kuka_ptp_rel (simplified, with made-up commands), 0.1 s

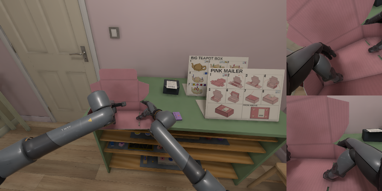R joints 23 14 -30 92 8 -37 66, 683 0 828, 33 68 -66, 94 -20 27, 80, tips 21 -2 124, 28 94 125, 6 95 125, -17 95 121. L joints 45 53 -50 114 33 -81 75, 614 147 859, 4 -7 -100, -98 -20 -3, 64, tips 17 -6 124, 27 -85 125, 6 -87 125, -16 -88 121. Torso joints 549. Base. Camera 135 -3 1322, 82 -2 -57, -3 -100 0

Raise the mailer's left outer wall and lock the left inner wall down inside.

R: PTP_REL {A1 -0.03, A2 -0.01, A3 -0.01, A4 0.07, A5 -0.07, A6 -0.04, A7 0.02}
R: GRIP(79.2)
R: SET_thumb({thumb_x -0.6, thumb_y 0.3, thumb_z -0.9})
L: PTP_REL {A1 -2.49, A2 1.33, A3 1.68, A4 3.81, A5 -2.17, A6 -1.02, A7 4.37}
L: GRIP(64.9)
